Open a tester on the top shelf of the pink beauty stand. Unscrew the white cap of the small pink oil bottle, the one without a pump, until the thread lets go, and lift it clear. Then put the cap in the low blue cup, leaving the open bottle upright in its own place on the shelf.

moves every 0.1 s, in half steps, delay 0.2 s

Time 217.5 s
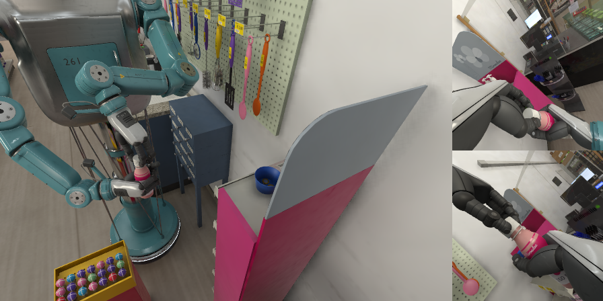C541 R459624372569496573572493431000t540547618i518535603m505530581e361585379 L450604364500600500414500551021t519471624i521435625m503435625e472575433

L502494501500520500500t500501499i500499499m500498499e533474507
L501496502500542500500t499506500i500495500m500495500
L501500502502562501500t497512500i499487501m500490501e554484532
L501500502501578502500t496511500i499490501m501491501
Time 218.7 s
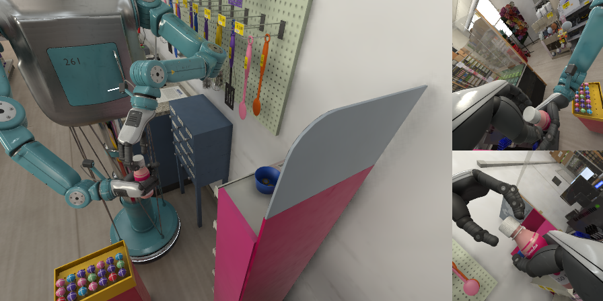C541 R459624372568495573572493431000t540547618i518535603m505530581e361585380 L450604365500600501532499595045t515484624i521424625m504423625e495564448

L500500500500602500500
L500500500500604500500
L498500501500596500500
L498500501500584500500
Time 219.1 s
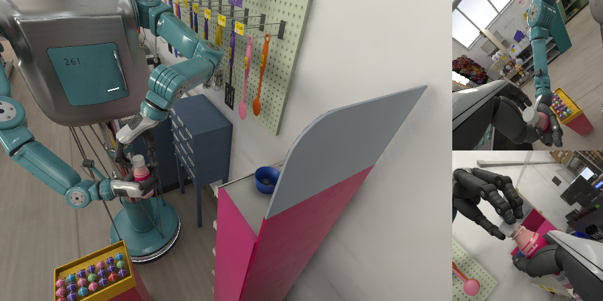C541 R459624372568495573572493431000t540547618i518535603m505530581e361585380 L451603365500600500591500541045t515483624i521424625m504423625e488561438

L501500502500566500500
L502500501500548500500
L502500499499528498500
hold
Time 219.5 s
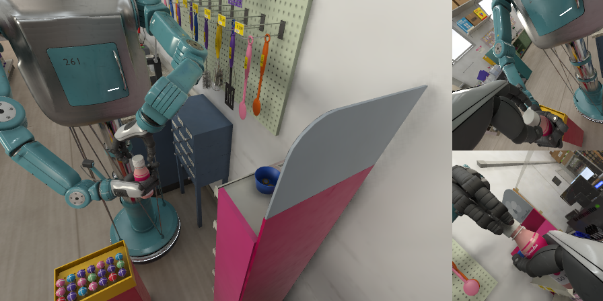C541 R459624372568495573572493431000t540547618i518535603m505530581e361585380 L451603365499600500599501486045t515483624i521424625m504423625e476556426

hold
L502500499500500500500
hold
L500500500
